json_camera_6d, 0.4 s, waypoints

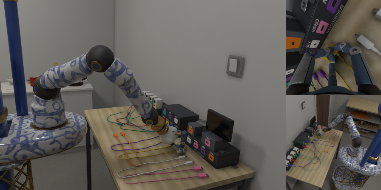R 184 251 1090, 61 63 47, -67 73 -10, 7, tips 0 -6 141, 14 2 144, -14 2 144. Base. Camera 547, 4 -96 -27
{"arm": {"position": [0.184, 0.251, 1.090], "rotation": [0.411, 0.252, -0.876, -0.673, 0.732, -0.105], "gripper": 0.007, "thumb": [0.000, -0.006, 0.141], "index": [0.014, 0.002, 0.144], "middle": [-0.014, 0.002, 0.144]}, "base": [0.000, 0.000, 0.000]}

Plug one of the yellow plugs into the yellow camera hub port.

{"arm": {"position": [0.185, 0.221, 1.082], "rotation": [0.411, 0.253, -0.876, -0.673, 0.732, -0.105], "gripper": 0.000, "thumb": [0.000, -0.004, 0.140], "index": [-0.002, -0.001, 0.136], "middle": [0.001, -0.001, 0.136]}, "base": [0.000, 0.000, 0.000]}
